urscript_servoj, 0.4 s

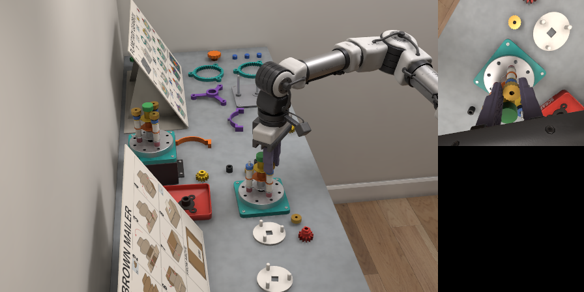R joints 82 99 -83 111 -80 94 -113, 656 -199 925, 0 0 -100, 61 79 0, 23. Torso joints 580. Base. Camera 900 930 1740, -9 -83 -55, -99 12 -3
servoj([1.4252, 1.7205, -1.4433, 1.9297, -1.3907, 1.6343, -1.9647])
rq_move(201)
set_torso([0.580])
set_base([0.000, 0.000, 0.0000])

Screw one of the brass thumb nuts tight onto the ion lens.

servoj([1.4175, 1.7874, -1.4915, 1.9178, -1.3445, 1.5734, -1.0384])
rq_move(222)
set_base([0.000, 0.000, 0.0002])
